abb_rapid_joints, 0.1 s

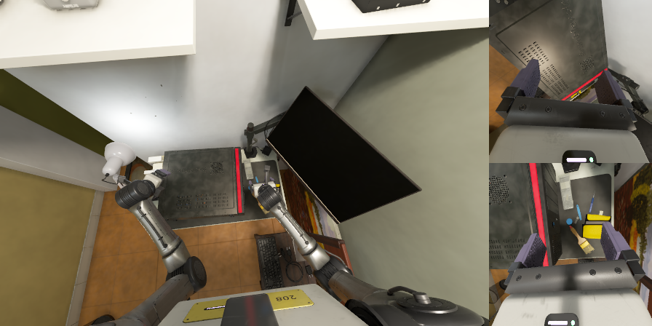R joints -6 10 -30 104 -13 -63 -148, 405 -109 328, 57 3 -82, 5 -100 0, 94. L joints 1 -7 25 116 6 -91 -152, 429 337 433, 45 -3 -89, 72 -59 38, 94. Torso joints 746. Base. Camera 215 -6 1119, 36 -4 -93, -11 -99 0
T_ROB_R: MoveAbsJ [-6.4,9.6,-29.9,103.9,-12.6,-63.2,-148.1], vmax, fine, tool0;
T_ROB_R: g_MoveTo 94.0;
T_ROB_L: MoveAbsJ [1.4,-7.4,25.0,116.4,5.7,-91.2,-151.5], vmax, fine, tool0;
T_ROB_L: g_MoveTo 94.0;
Set_torso [745.7];
Set_base [0.0,0.0,0.0];

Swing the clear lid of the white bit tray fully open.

T_ROB_R: MoveAbsJ [-6.0,9.5,-29.9,103.7,-12.5,-63.2,-148.2], vmax, fine, tool0;
T_ROB_L: MoveAbsJ [1.9,-7.3,24.9,116.1,5.7,-91.2,-151.4], vmax, fine, tool0;
Set_base [12.7,0.0,0.0];
